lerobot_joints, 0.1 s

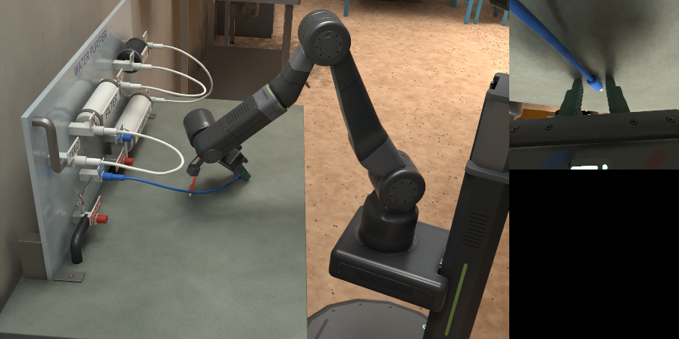R joints -33 38 91 -21 83 153, 453 88 16, -22 -56 -80, 93 -37 0, 30. Torso joints 292. Base. Camera -177 1373 890, 36 -78 -52, -90 -44 5
{"j1.pos": -32.9, "j2.pos": 37.8, "j3.pos": 91.4, "j4.pos": -20.8, "j5.pos": 83.0, "j6.pos": 153.2, "grip.pos": 28, "t1.pos": 292.3, "forward.pos": 0.0, "left.pos": 0.0, "turn_left.pos": 0.0}

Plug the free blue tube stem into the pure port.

{"j1.pos": -32.9, "j2.pos": 37.9, "j3.pos": 91.2, "j4.pos": -20.8, "j5.pos": 83.0, "j6.pos": 153.1, "grip.pos": 0, "t1.pos": 292.3, "forward.pos": 0.1, "left.pos": 0.0, "turn_left.pos": 0.0}
